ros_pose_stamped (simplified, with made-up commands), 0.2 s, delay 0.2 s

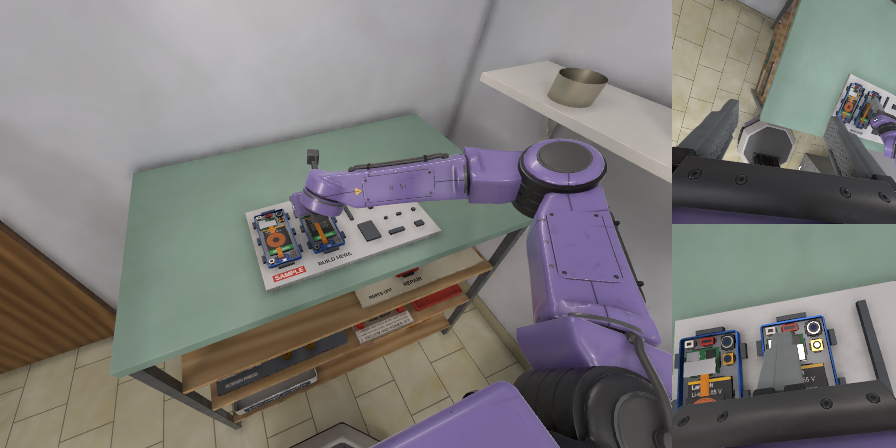R 613 -152 40, 66 1 -76, 1 -100 0, 0. L 504 339 385, 28 -18 -94, 17 -96 23, 94. Base. Head -22 48. Camera 120 -29 530, 62 -25 -74, -37 -93 0
right_pose: {position: {x: 0.6135, y: -0.1525, z: 0.0400}, orientation: {x: -0.937, y: -0.003, z: -0.350, w: 0.002}}
right_gripper: {position: 0.0000}
left_pose: {position: {x: 0.5036, y: 0.3391, z: 0.3854}, orientation: {x: 0.980, y: 0.102, z: 0.132, w: 0.104}}
left_gripper: {position: 0.0940}
base: {forward: 0.0000, left: 0.0000, turn_left: 0.000}
head: {pan: -0.384, tilt: 0.836}

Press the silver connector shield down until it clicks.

right_pose: {position: {x: 0.6136, y: -0.1523, z: 0.0219}, orientation: {x: -0.940, y: -0.003, z: -0.342, w: 0.002}}
right_gripper: {position: 0.0015}
left_pose: {position: {x: 0.5064, y: 0.3389, z: 0.3843}, orientation: {x: 0.981, y: 0.102, z: 0.131, w: 0.104}}
head: {pan: -0.383, tilt: 0.836}
